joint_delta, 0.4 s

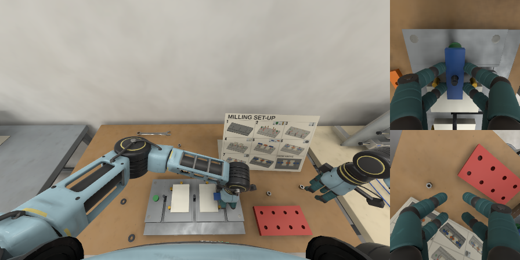R joints 103 117 -116 129 76 -83 -111, 271 -450 158, 0 0 -100, -57 82 0, 22, tips 19 -19 131, 19 19 131, -19 19 131, -19 -19 131. L joints 64 -7 -101 91 -116 83 -77, 270 -127 70, 0 0 -100, -100 0 0, 23, tips 19 19 131, 19 -20 131, -19 -20 131, -19 20 131. Torso joints 823. Base. Head 0 50. Camera 130 -3 669, 65 0 -76, 0 -100 0

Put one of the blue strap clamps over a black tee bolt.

R500500500500500500500501m500500500r500500500 L496500494495495493499503t500502500i500498500m500498500r500502500 B500500500
